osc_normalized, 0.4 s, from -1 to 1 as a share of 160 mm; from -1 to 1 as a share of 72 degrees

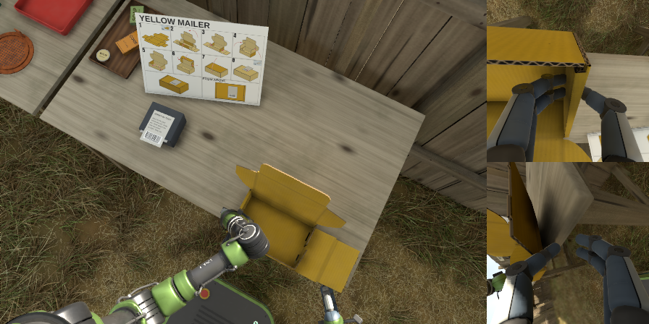R 407 -231 846, 75 49 -45, -23 -45 -86, 23, tips 0 -20 145, 12 20 146, -12 20 147. L 468 123 889, 27 4 -96, 2 100 5, 3, tips 0 12 142, 12 -9 143, -12 -8 143. Base. Camera 325 33 2179, 23 12 -96, 48 -88 0

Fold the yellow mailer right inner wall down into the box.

[0.116, 0.345, 0.402, -0.070, -0.027, 0.145, 0.62, 0.000, 0.000, 0.000, 0.000, 0.000, 0.000, 0.000, 0.000, 0.000, 0.000, 0.000, 0.000, 0.000, 0.000, 0.000, 0.99, 0.000, 0.000, 0.000, 0.000, 0.000, 0.000, 0.000, 0.000, 0.000, 0.000, 0.000, 0.000]
